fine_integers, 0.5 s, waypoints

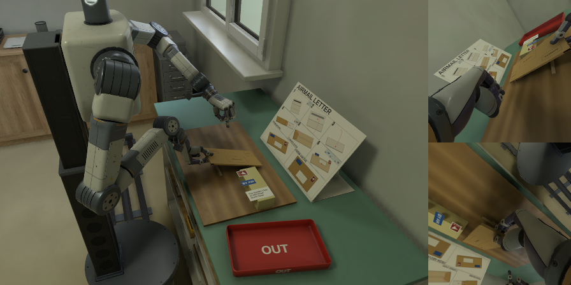R 360 -102 83, 95 -2 -31, -31 1 -95, 1, tips 15 38 124, 24 53 126, 6 55 125, -10 43 56, -22 42 51. L 496 61 98, 21 -36 -91, -45 79 -42, 0, tips 21 -44 80, 17 -48 124, 7 -44 74, -10 -40 66, -23 -38 59. Base. Camera 58 -1005 854, 27 76 -60, 95 -32 2
35968,-10230,8255,-14224,14505,-10569,122,1514,3805,12390,2441,5337,12626,649,5517,12532,-998,4300,5559,-2185,4165,5107,49564,6052,9829,-7661,28639,-6303,0,2111,-4400,8022,1721,-4762,12445,651,-4381,7414,-984,-4004,6601,-2264,-3841,5929,0,0,0

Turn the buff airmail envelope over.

35370,-10189,5599,-15098,15232,-10045,0,2323,7512,10389,1775,3021,11427,448,3512,11331,-1009,4322,5519,-2137,4126,5150,49557,6040,9834,-7659,28639,-6304,0,2110,-4409,8004,1676,-4741,12463,653,-4381,7405,-986,-4005,6592,-2263,-3842,5921,1,-10,3
